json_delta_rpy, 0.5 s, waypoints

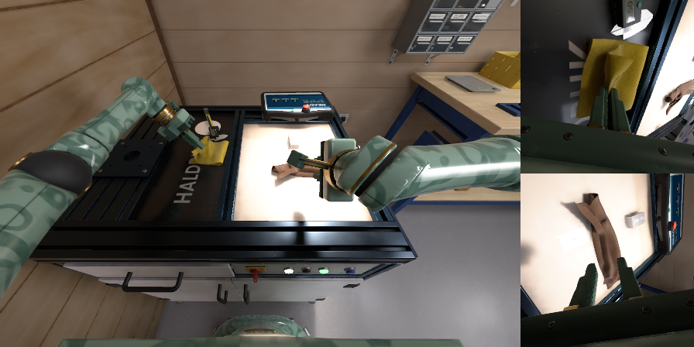R 449 -141 1019, 71 0 -71, 71 0 71, 29. L 635 213 934, -5 -57 -82, -9 -82 57, 3. Base. Head 0 49. Camera 162 0 1327, 66 0 -75, 0 -100 0

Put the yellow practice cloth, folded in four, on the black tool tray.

{"right": {"position": {"x": -0.1, "y": -0.4, "z": 0.0}}, "left": {"position": {"x": 0.6, "y": 0.3, "z": -7.6}, "rotation": {"roll": 1.2, "pitch": -0.1, "yaw": 0.0}, "grip": 0.00}, "base": {"forward": 0.1, "left": -0.1, "turn_left": 0.0}, "head": {"pan": 0.1, "tilt": 0.0}}
